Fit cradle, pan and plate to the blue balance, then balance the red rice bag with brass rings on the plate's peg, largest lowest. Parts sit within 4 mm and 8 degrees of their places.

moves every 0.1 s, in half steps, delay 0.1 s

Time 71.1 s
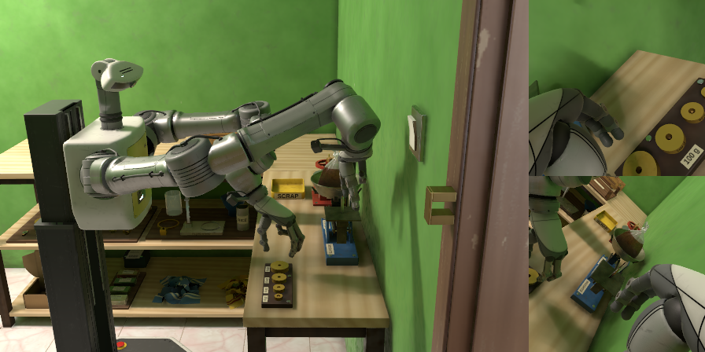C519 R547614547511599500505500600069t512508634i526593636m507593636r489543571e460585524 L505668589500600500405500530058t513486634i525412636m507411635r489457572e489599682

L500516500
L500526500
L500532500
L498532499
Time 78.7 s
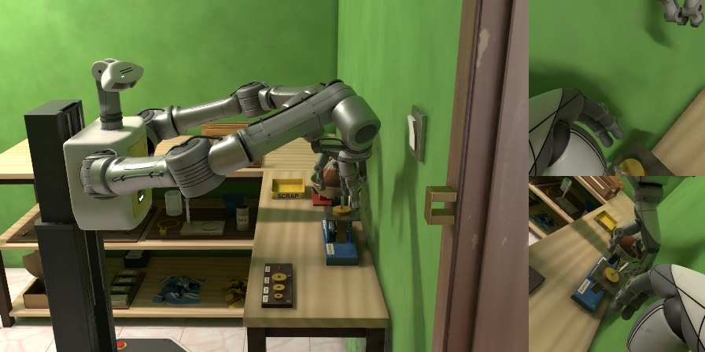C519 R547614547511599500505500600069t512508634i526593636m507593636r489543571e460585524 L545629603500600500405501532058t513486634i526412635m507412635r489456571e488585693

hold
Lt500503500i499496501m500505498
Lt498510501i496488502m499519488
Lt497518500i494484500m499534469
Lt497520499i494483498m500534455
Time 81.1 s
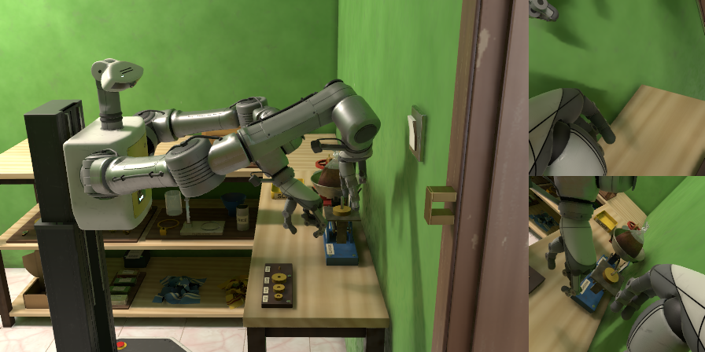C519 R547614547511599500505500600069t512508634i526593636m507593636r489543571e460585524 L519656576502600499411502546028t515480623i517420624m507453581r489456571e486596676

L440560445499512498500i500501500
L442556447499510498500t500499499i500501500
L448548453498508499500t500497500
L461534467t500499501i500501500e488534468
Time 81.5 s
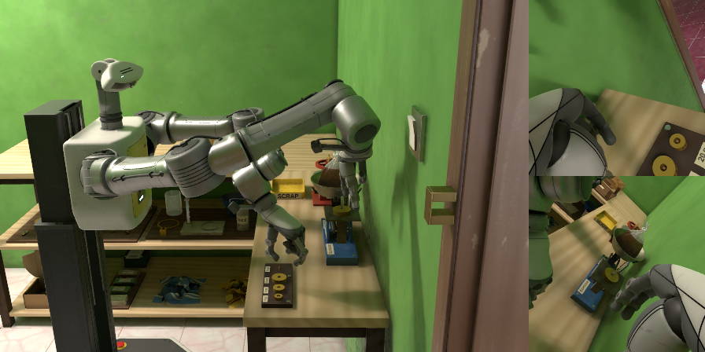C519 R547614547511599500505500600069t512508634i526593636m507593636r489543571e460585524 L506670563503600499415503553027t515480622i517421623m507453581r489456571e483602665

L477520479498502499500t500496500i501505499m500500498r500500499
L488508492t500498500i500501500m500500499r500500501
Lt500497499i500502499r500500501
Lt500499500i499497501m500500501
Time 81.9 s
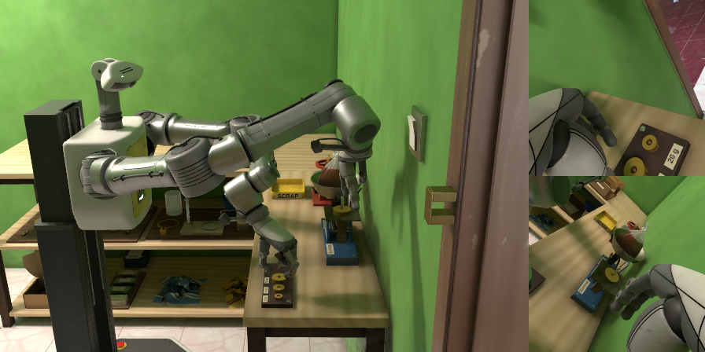C519 R547614547511599500505500600069t512508634i526593636m507593636r489543571e460585524 L504672561503600498416504554023t515477622i517424623m507453579r489456571e482605662

hold
L499500502
L500512500
L500524500
L499532502
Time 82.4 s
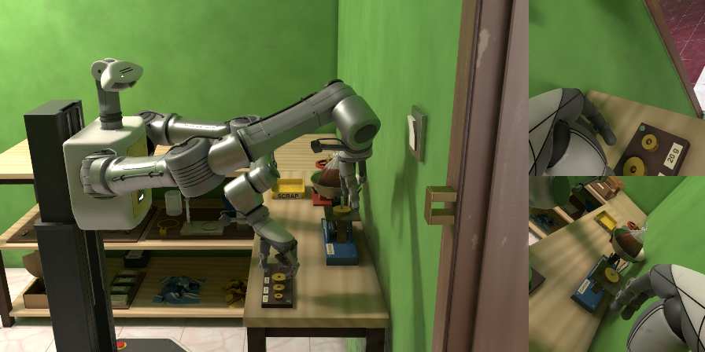C519 R547614547511599500505500600069t512508634i526593636m507593636r489543571e460585524 L504675561503600498416504554024t515477622i517421624m507453580r489456572e482607662

L499534502
L498530501
L498522501
L498510501
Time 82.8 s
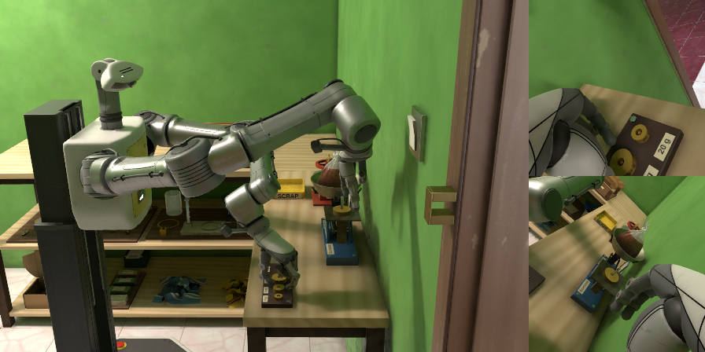C519 R547614547511599500505500600069t512508634i526593636m507593636r489543571e460585524 L505682561503600498416504554024t515477622i517421624m507453580r489456572e482611661

L497502503
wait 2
L499500502t500499501i500503500
Lt501496501i501506500
hold
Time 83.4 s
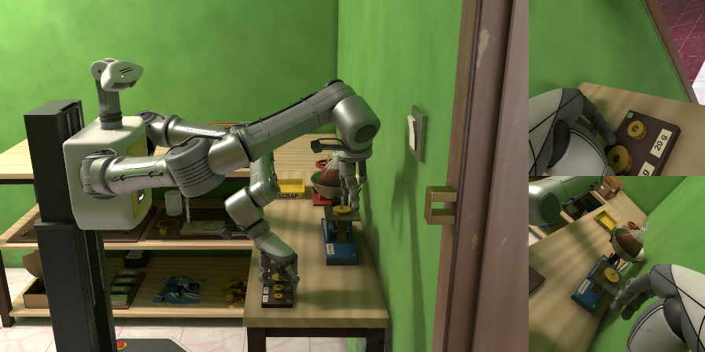C519 R547614547511599500505500600069t512508634i526593636m507593636r489543571e460585524 L505682561503600498416504554023t515477622i517423624m507453580r489456572e482611661

Lt501495500i501506500
Lt501495500i501506500
Lt501495500i501506500
Lt500501500i500503500
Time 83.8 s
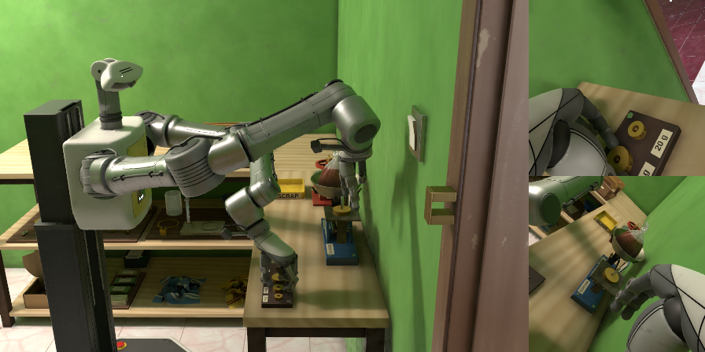C519 R547614547511599500505500600069t512508634i526593636m507593636r489543571e461585524 L505682561503600498416504554014t516471622i518430624m507453580r489456572e482611661

Lt500498499i500503498m500500499r500500499
Lt500495498i500506497m500500496r500500497
Lt501494499
Lt500494499m500500497r500500497
L498490501t500494499m500500497r500500497
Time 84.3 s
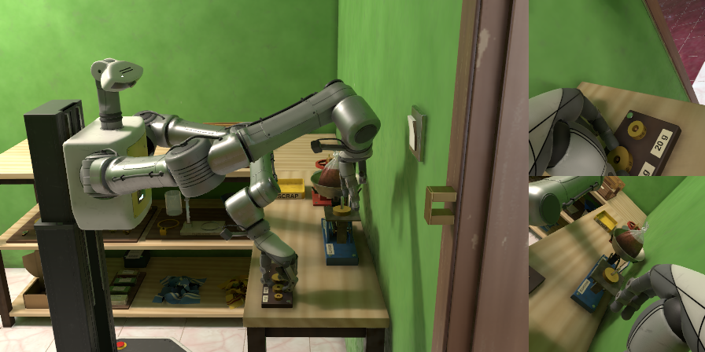C519 R547614547511599500505500600069t512508634i526593636m507593636r489543571e460585524 L505682561503600498416504554013t516471621i518431623m507453576r489456569e482611661

L499482502t500495499m500500497r500500497
L502472507t500495499i501505498m500500497r500500497
L508462515t500495499m500500497r500499497
L523448529
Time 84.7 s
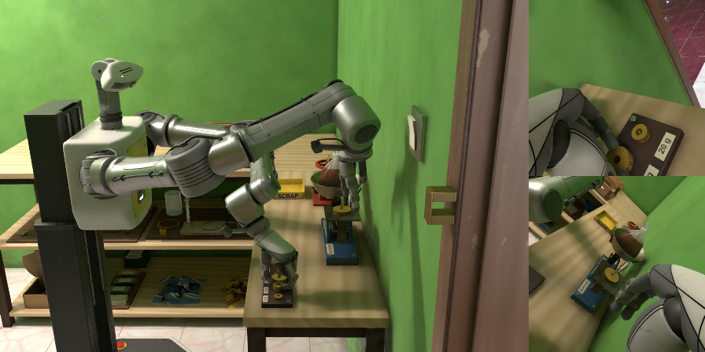C519 R547614547511599500505500600069t512508634i526593636m507593636r489543571e460585524 L506677562503600498416504554013t516471622i518431623m507453573r489456565e483608663

L538440543t500495499m500500497r500499497
L550434553
L553432556t500495499m500500497r500499497
L553432558
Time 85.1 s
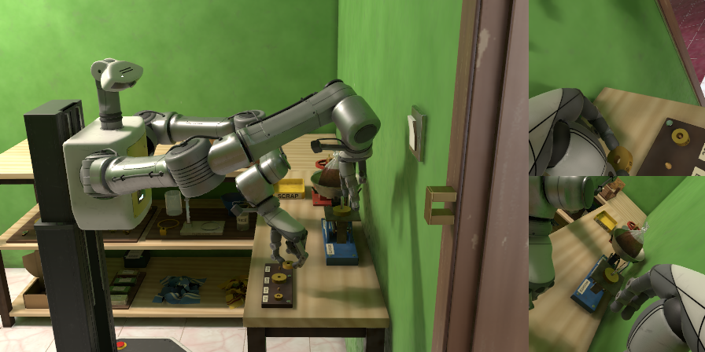C519 R547614547511599500505500600069t512508634i526593636m507593636r489543571e460585524 L516663572503600498416504554013t516471622i518431623m507453569r489455561e487600674

L553434558
L555434558t500495499m500499499r500499500
L555434558
L553432558
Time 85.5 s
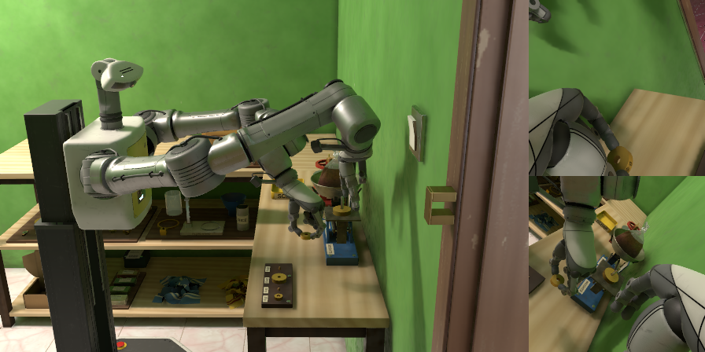C519 R547614547511599500505500600069t512508634i526593636m507593636r489543571e460585524 L527651583503600498416504554014t516471622i518431623m507452568r489454560e489594686

L553432558
L554436560
L554440560
L555452558
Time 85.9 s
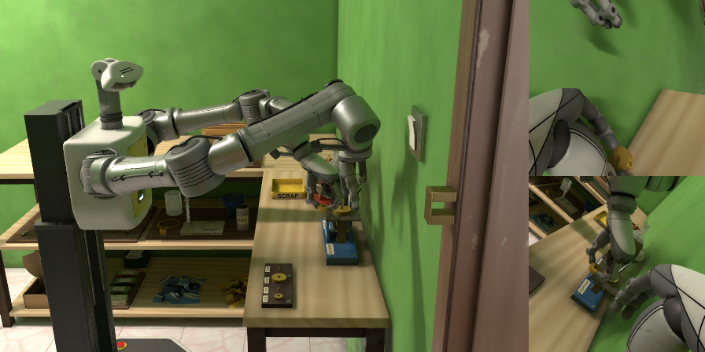C519 R547614547511599500505500600069t512508634i526593636m507593636r489543571e460585524 L539637596503600498416504554014t516471622i518431623m507452568r489453561e489590695

L551468555
L538486543
L522500527
L509502513
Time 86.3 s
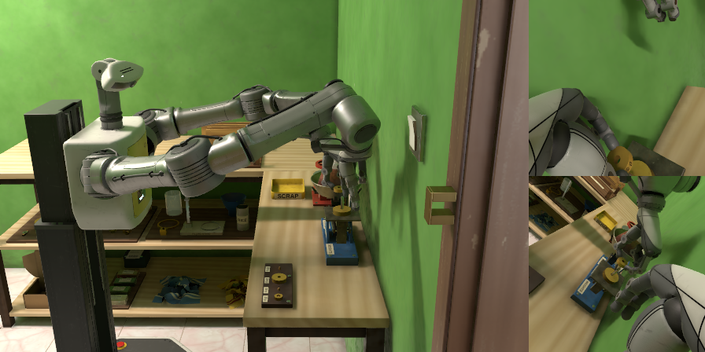C519 R547614547511599500505500600069t512508634i526593636m507593636r489543571e460585524 L549632607503600498416504554014t516471622i518431623m507452568r489453561e489590700

hold
hold
hold
L497508503
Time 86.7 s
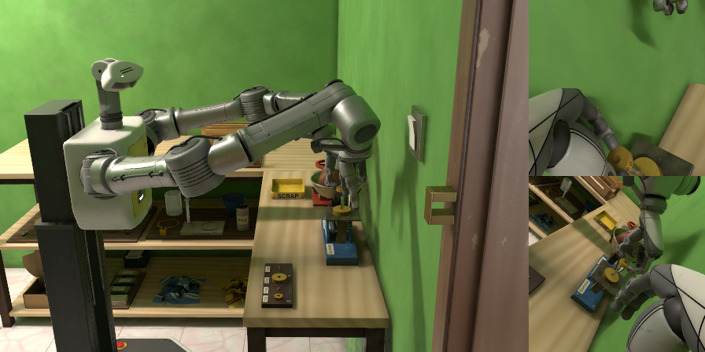C519 R547614547511599500505500600069t512508634i526593636m507593636r489543571e460585524 L550632607503600498416504554014t516471622i518431623m507452568r489453561e489590700

L499518504
L499528502
L498536501e505530497
L498538501e505532497
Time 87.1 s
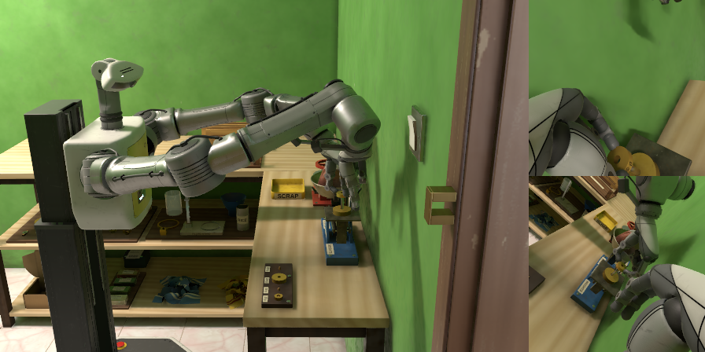C519 R547614547511599500505500600069t512508634i526593636m507593636r489543571e460585524 L550638607503600498416504554014t516471622i518431623m507452568r489453561e490594701

L497538503e505528495
L495530503e503522497
L498520501e501516496
L497508503e501512496
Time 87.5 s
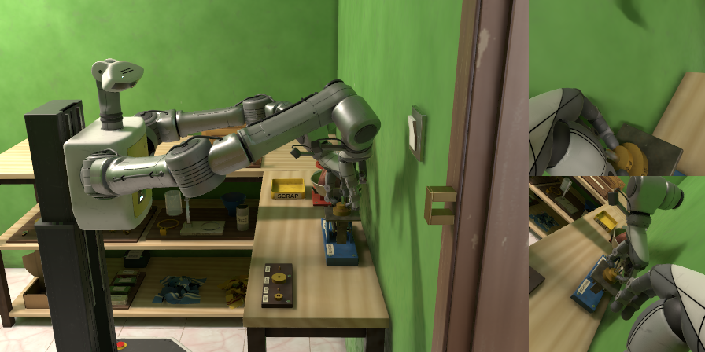C519 R547614547511599500505500600069t512508634i526593636m507593636r489543571e460586524 L550646607503600498416504554014t516471622i518430623m507452568r489453561e491598701

L497500503
hold
hold
Lt500497499i500503499
L498496501t500499500i500501500
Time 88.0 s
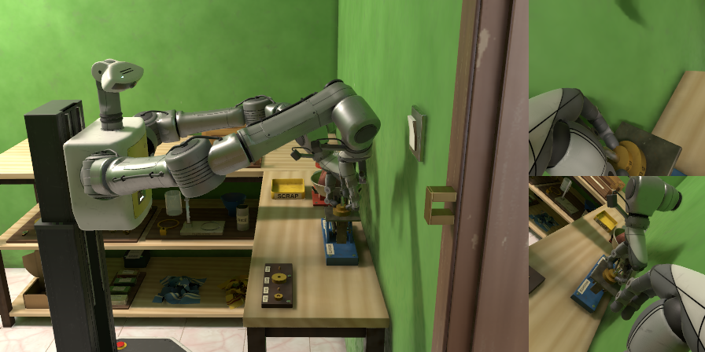C519 R547614547511599500505500600069t512508634i526593636m507593636r489543571e460586524 L550646607503600498416504554014t516471622i518430623m507452568r489453561e491598701

L498494501t500501500i500499500
L497492503t500501500
L497484503t500501500i500499500
L498474501t500501500i500499500
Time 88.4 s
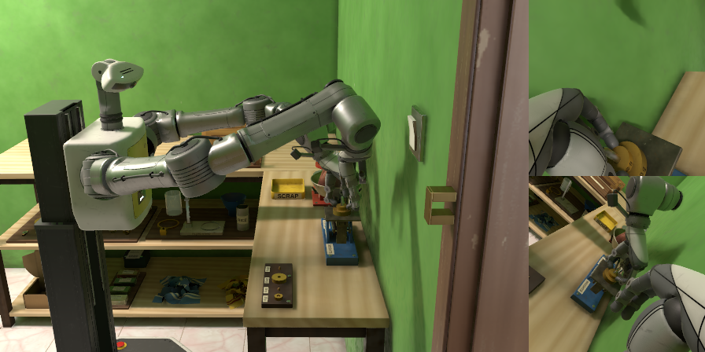C519 R547614547511599500505500600069t512508634i526593636m507593636r489543571e460586524 L550644607503600498416504554016t516472622i518429623m507452568r489453561e491597701

L498460501t499505500i499494500m500501502r500501502
L496448501i499493500m500501506r500502505
L488444491m500502508r500503507
L478446482m500501508r500502507
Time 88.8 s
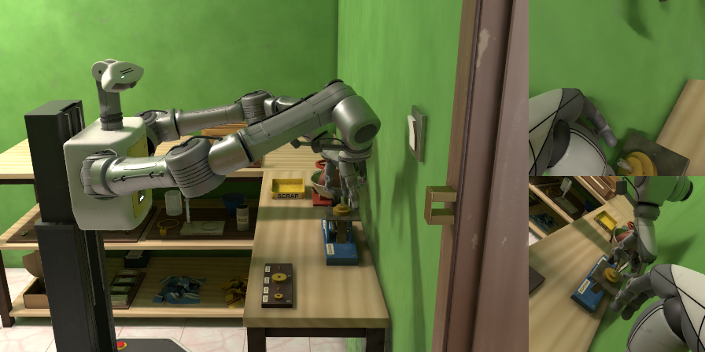C519 R547614547511599500505500600069t512508634i526593636m507593636r489543571e460586524 L549633605503600498416504554023t515477622i517422624m507453574r489456566e490592700

L475460477m500500506r500501505
L479478480m500499504r500500503
L487492488r500500502
hold
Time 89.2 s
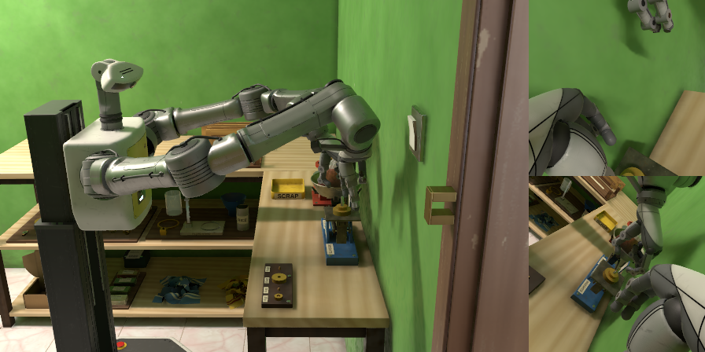C519 R547614547511599500505500600069t512508634i526593636m507593636r489543571e460586524 L545629601503600498416504554024t515477622i517422624m507453579r489457571e489588696

Lm500500501
hold
L496498501t500499500i500502500
L489504493
L480516480t500497500i500503499m500500499r500500499
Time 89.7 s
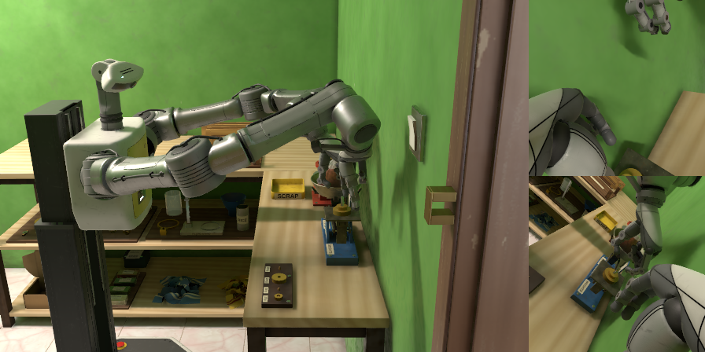C519 R547614547511599500505500600069t512508634i526593636m507593636r489543571e460586524 L545630600503600498416504554022t515477622i517423623m507453580r489457571e489589696

L464532463t500499500i500501500m499500500r501500500
L450546447t500497500i500502500m500500501
L442554437t500498500i500503500m500500499
L440556432t500499500i500501500m501500500r500500501
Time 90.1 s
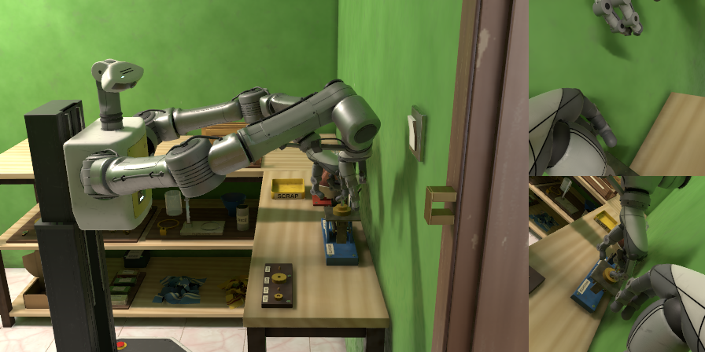C519 R547614547511599500505500600069t512508634i526593636m507593636r489543571e460586524 L536639589503600498416504554019t516474622i517425623m507453580r490457571e488591688

L438558431i500501500r499500500
L438558431500500500500t500499500m500500501
L438558431
L438558431
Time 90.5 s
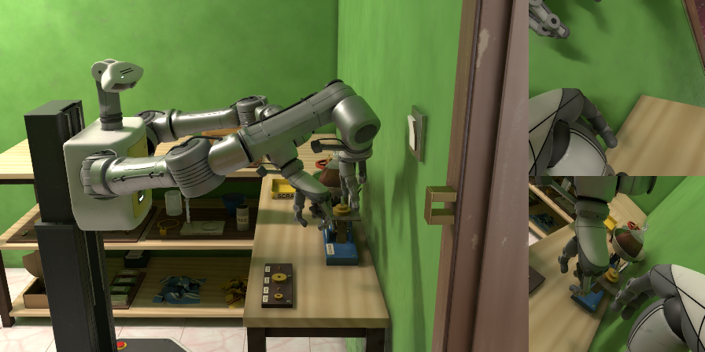C519 R547614547511599500505500600069t512508634i526593636m507593636r489543571e460586524 L522653573503600498416503554017t516473622i517426623m507453580r489457571e486596675

L440558432
L440558432
L441556434
L445550442e467522431
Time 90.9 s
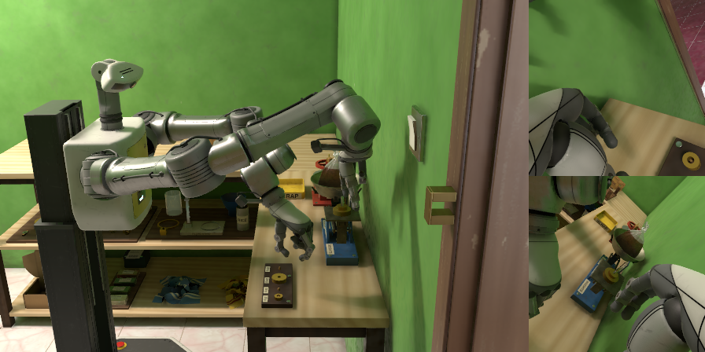C519 R547614547511599500505500600069t512508634i526593636m507593636r489543571e460586525 L511664560503600499416503554017t516473622i517426623m507453580r489457571e480602659

L460536458e474522451
L475520477e486532474
L488510491
hold
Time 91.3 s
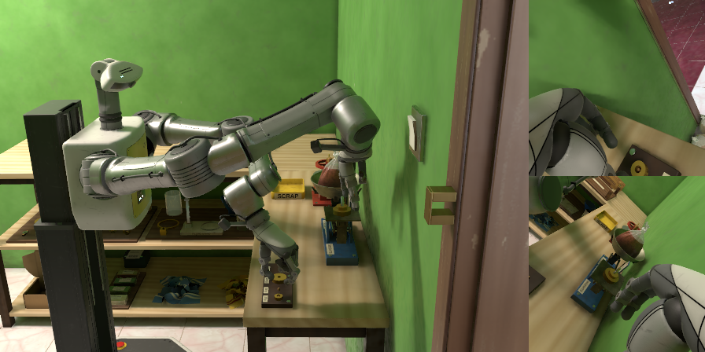C519 R547614547511599500505500600069t512508634i526593636m507593636r489543571e461585524 L504672551503600499416503554017t516473622i517426623m507453580r489457571e477606652

hold
L497496503
L497498503
L499510502
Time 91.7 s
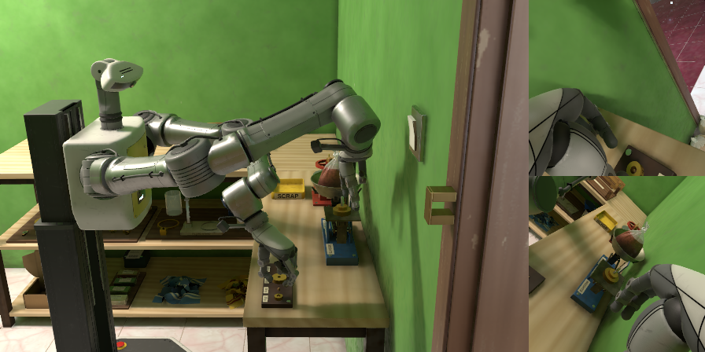C519 R547614547511599500505500600069t512508634i526593636m507593636r489543571e460585524 L504672551503600498416503554017t516473622i517426623m507453580r489457571e477606652

L499524502e495514495
L499532502e494514492
Re508506508 L499534504e496522493
L498530501e499530496
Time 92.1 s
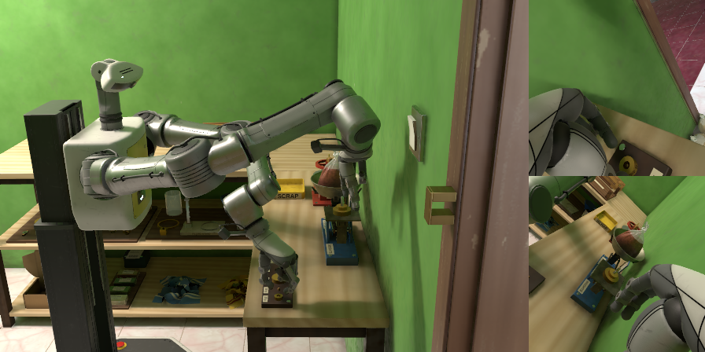C519 R547614547511599500505500600069t512508634i526593636m507593636r489543571e461586525 L504679551503600498416503554017t516473622i517426623m507453580r489457571e476608651

L498522501e499528498
L497512503e500522500
Le500512500
Li500499501
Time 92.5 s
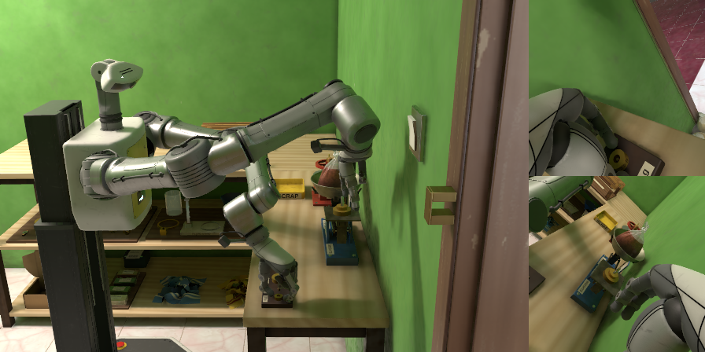C519 R547614547511599500505500600069t512508634i526593636m507593636r489543571e461586525 L504682551503600498416504554016t516472622i518427623m507453580r489457571e477612651

L499500502t500501501
Lt500499501i500500501
Lt500496501i500504501
hold
Lt501495500i501505500
Lt501495500i501505500
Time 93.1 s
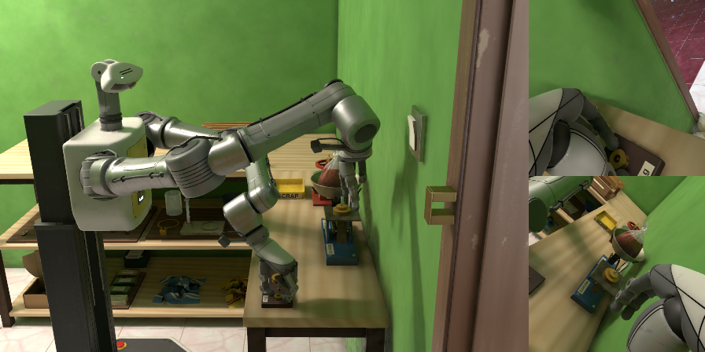C519 R547614547511599500505500600069t512508634i526593636m507593636r489543571e461586525 L504682551503600498416503554012t516470622i518430624m507453580r489457571e476612651

Lt501495500i501505500
Lt501496500i500505500
Lt500499500i500501500
Lt500497499i500504498m500500497r500500498
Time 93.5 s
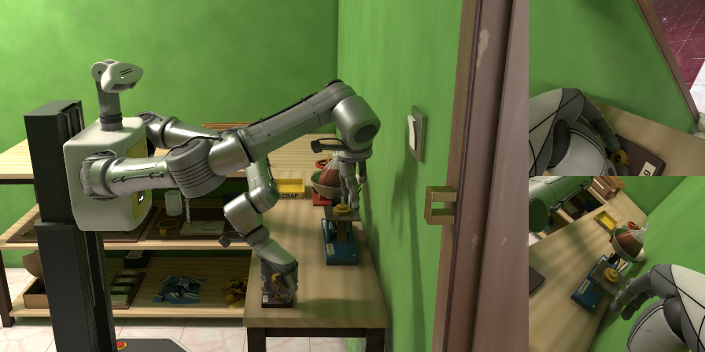C519 R547614547511599500505500600069t512508634i526593636m507593636r489543571e461586525 L504682551503600498416504554007t517466622i518433624m507453580r489457571e476612651

Lt500497499r500500497
L497498503t500496499m500500496r500500497
L497492503t500496499i501504499m500500497r500500497
L499482504t500496499m500500497r500500497
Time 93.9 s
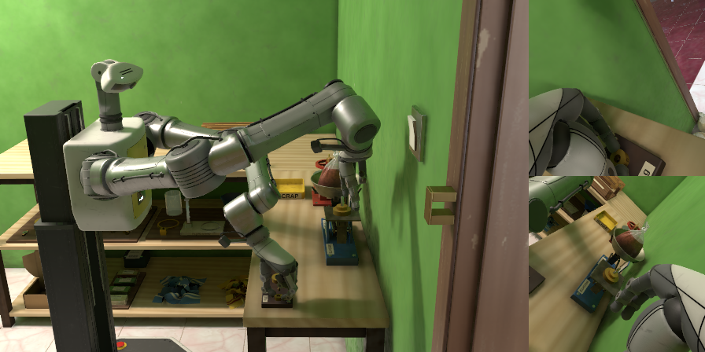C519 R547614547511599500505500600069t512508634i526593636m507593636r489543571e461586525 L504682551503600498416503554006t517466622i518433623m507453577r489457568e477612651

L504468509t500496499m500500497r500499497
L510458517
L526448536t500496499m500499497r500499498e516458527
L543438555e524450550
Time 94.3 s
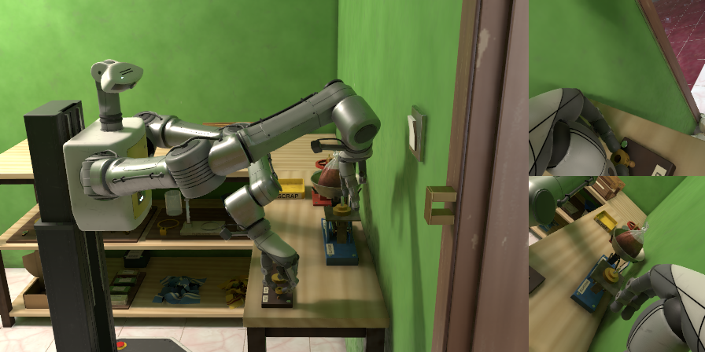C519 R547614547511599500505500600069t512508634i526593636m507593636r489543571e461586525 L506675553503600498416503554006t517466622i519433624m507453573r489456565e479605656

L551432565e528460557
L552434570
L554434570
L554434568
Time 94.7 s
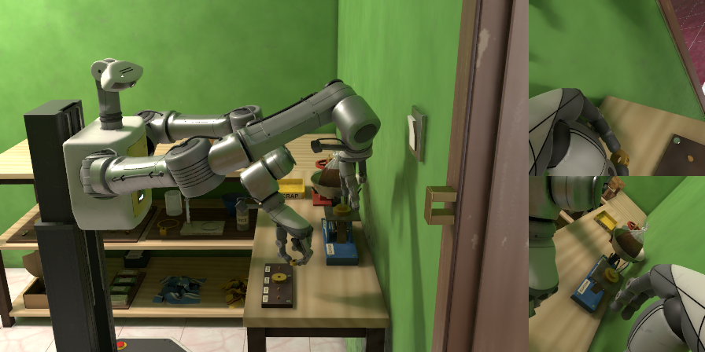C519 R547614547511599500505500600069t512508634i526593636m507593636r489543571e460585524 L519659569503600498416504554007t517466622i519433624m507452571r489455564e485596670

L552434568
L554434568
L552434568
L554434570
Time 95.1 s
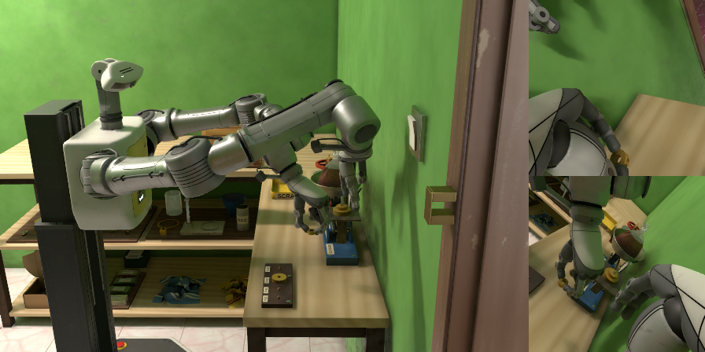C519 R547614547511599500505500600069t512508634i526593636m507593636r489543571e460585524 L530647582503600498416504554007t517466622i519433624m507452571r489455564e488590684

L554436570
L554440570
L555454571
L552468568
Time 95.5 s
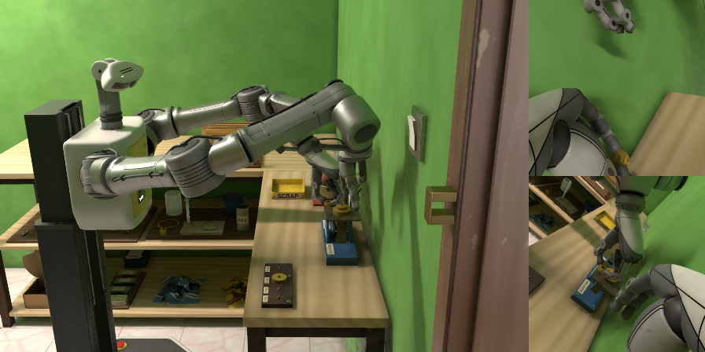C519 R547614547511599500505500600069t512508634i526593636m507593636r489543571e460585524 L542634597503600498416504554007t517466622i519433624m507452571r489455564e488587695

L538486552
L522500533
L508502515
hold
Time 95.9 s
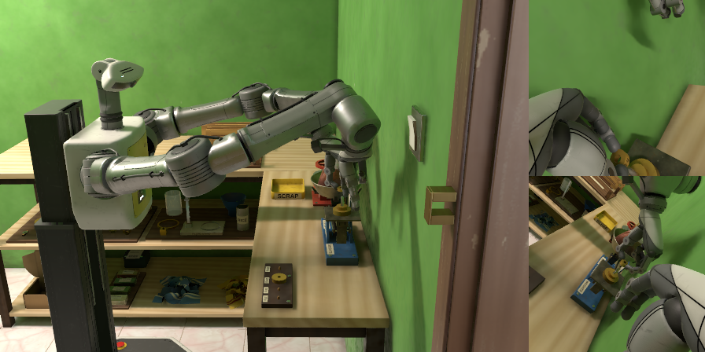C519 R547614547511599500505500600069t512508634i526593636m507593636r489543571e460585524 L550632607503600498416503554007t517466622i519433624m507452571r489455564e489588700

L498498501
hold
L497500503
L497510503
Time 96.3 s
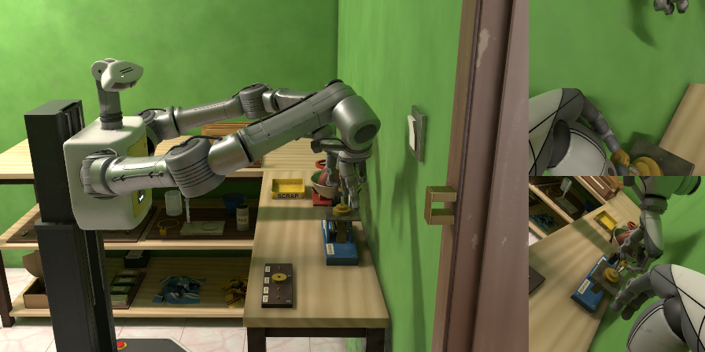C519 R547614547511599500505500600069t512508634i526593636m507593636r489543571e460585524 L550632607503600498416503554007t517466622i519433624m507452571r489455564e489588700

L497522503
L498536501
L498542501
L497536503
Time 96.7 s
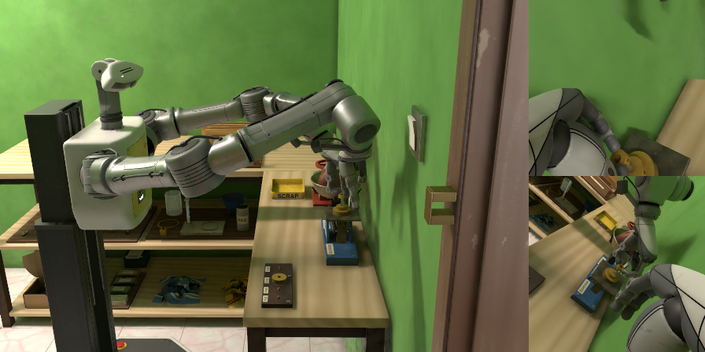C519 R547614547511599500505500600069t512508634i526593636m507593636r489543571e460585524 L550641607503600498416503554007t517466622i519433624m507452571r489455564e490592701

L497526503
L497514503
hold
hold
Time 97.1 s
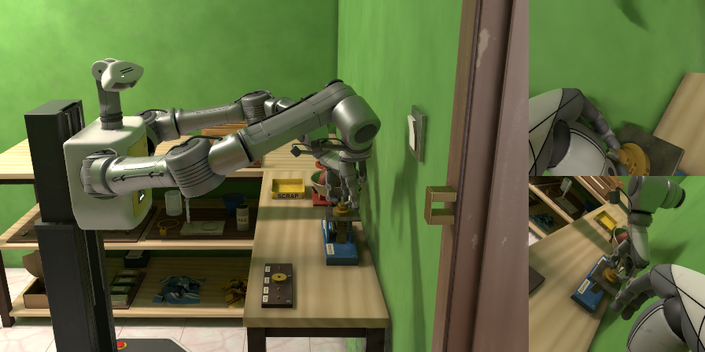C519 R547614547511599500505500600069t512508634i526593636m507593636r489543571e460585524 L550644607503600498416503554007t517466622i519433624m507452571r489455564e490594701

hold
L498496501t500498499i500502499
L498494501t500501500i500501500
Li500499500
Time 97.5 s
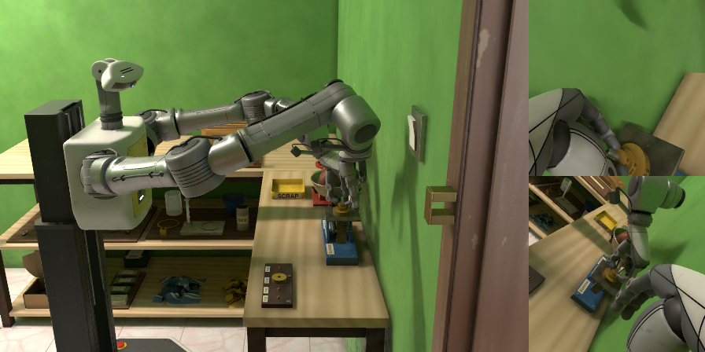C519 R547614547511599500505500600069t512508634i526593636m507593636r489543571e460585524 L550643607503600498416503554008t517467622i518433624m507452571r489455564e490593701

L497492503i500499500
L497486503t500501500i500499500
L497476503i500499500
L498462501t499505500i499495500m500500501r500500501
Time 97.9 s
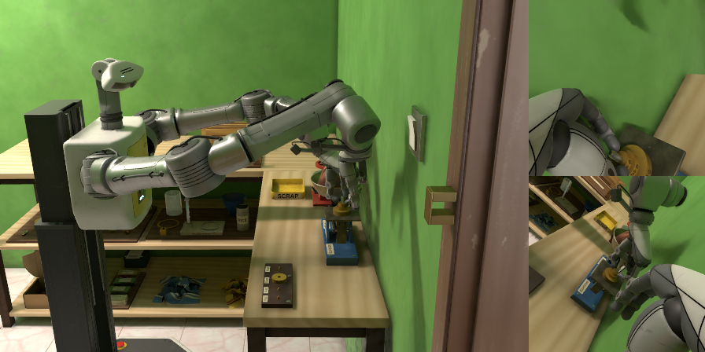C519 R547614547511599500505500600069t512508634i526593636m507593636r489543571e460585524 L550640607503600498416503554010t517468622i518431624m507452571r489455564e490592701

L491448502t499505500i499494500m500501505r500501504
L472440503m500501506r500501506
L449436505m500500506r500501505
L428436507t500501500m500500504r500500504
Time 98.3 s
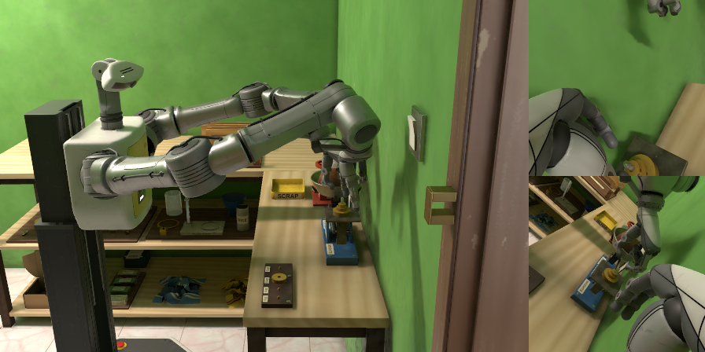C519 R547614547511599500505500600069t512508634i526593636m507593636r489543571e460585524 L545629607503600498416504554016t516472622i518426624m507453577r489457569e488585703

L415438506
L415442506
L422448506m500500501
L441462505
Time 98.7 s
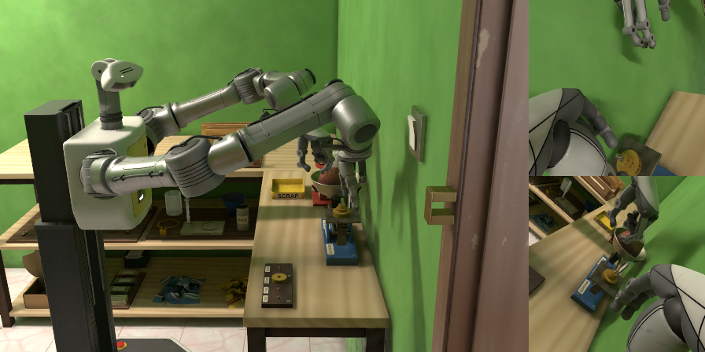C519 R547614547511599500505500600069t512508634i526593636m507593636r489543571e460585524 L527616608504600498416504554017t516473622i518426624m507453580r489456571e485574708

L464478505
L482490504
hold
hold
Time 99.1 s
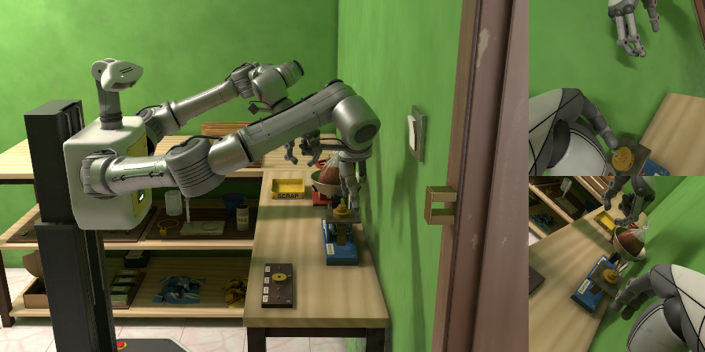C519 R547614547511599500505500600069t512508634i526593636m507593636r489543571e460585524 L523614608503600498416504554017t516473622i518426624m507453580r489456571e484572709

hold
hold
hold
hold
